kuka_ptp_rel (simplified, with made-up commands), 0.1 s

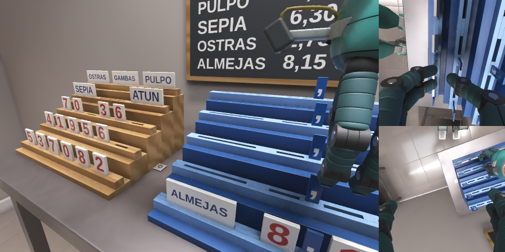R joints 123 53 -66 80 118 -115 -27, 422 -121 417, 0 0 -100, 0 100 0, 126, tips 0 -75 146, 12 74 147, -12 74 147. L joints 122 49 -107 111 -64 63 89, 381 70 129, -7 -2 -100, 96 28 -7, 12, tips 0 15 145, 12 -14 146, -12 -14 147. Torso joints 481. Base. Head 45 19. Camera 174 66 220, 67 67 -32, 71 -71 0

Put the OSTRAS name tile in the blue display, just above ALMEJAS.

R: PTP_REL {A1 -0.18, A2 -0.06, A3 -0.06, A4 -0.05, A5 -0.04, A6 0.07, A7 -0.08}
L: PTP_REL {A1 0.24, A2 3.79, A3 -0.99, A4 1.75, A5 -0.65, A6 0.62, A7 -2.16}
L: GRIP(12.3)
